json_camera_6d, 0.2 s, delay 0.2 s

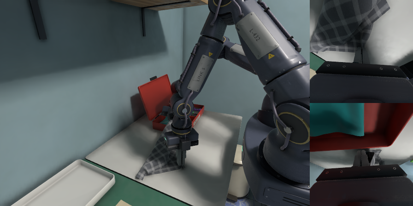R 72 141 791, -20 97 -10, 88 13 -45, 2. L 96 215 628, 5 93 36, 97 -13 20, 3. Base. Camera 451, -4 -93 -36
{"right": {"position": [0.072, 0.141, 0.791], "rotation": [0.422, 0.180, 0.889, 0.885, 0.133, -0.447], "gripper": 0.002}, "left": {"position": [0.096, 0.215, 0.628], "rotation": [-0.233, -0.341, 0.911, 0.971, -0.125, 0.201], "gripper": 0.003}, "base": [0.000, 0.000, 0.000]}

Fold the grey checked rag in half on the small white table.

{"right": {"position": [0.087, 0.089, 0.762], "rotation": [0.430, 0.251, 0.867, 0.869, 0.147, -0.473], "gripper": 0.000}, "left": {"position": [0.075, 0.147, 0.592], "rotation": [-0.025, -0.362, 0.932, 0.999, -0.049, 0.008], "gripper": 0.006}, "base": [0.000, 0.000, 0.000]}
